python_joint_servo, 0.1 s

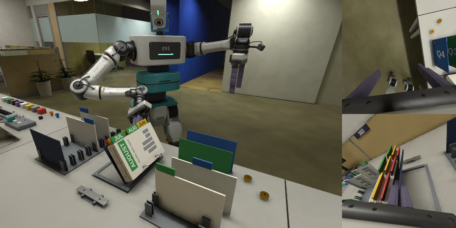R joints 28 53 -67 129 -11 -97 -40, 461 -312 121, 72 -42 -55, -69 -43 -58, 6. L joints 101 36 -88 83 -82 100 -103, 521 199 301, 0 0 -100, 49 -87 0, 128. Torso joints 384. Base. Camera 1130 -510 512, -81 45 -38, 48 87 1
right.servo_j([0.494, 0.924, -1.171, 2.252, -0.197, -1.692, -0.697])
right.gripper.move(0.006)
left.servo_j([1.756, 0.626, -1.530, 1.452, -1.439, 1.737, -1.793])
left.gripper.move(0.128)
torso.move(0.384)
base.move(0.000, 0.000, 0.000)

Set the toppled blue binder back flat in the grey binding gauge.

right.servo_j([0.454, 0.933, -1.200, 2.240, -0.301, -1.662, -0.632])
right.gripper.move(0.000)
left.servo_j([1.756, 0.630, -1.529, 1.458, -1.439, 1.736, -1.791])
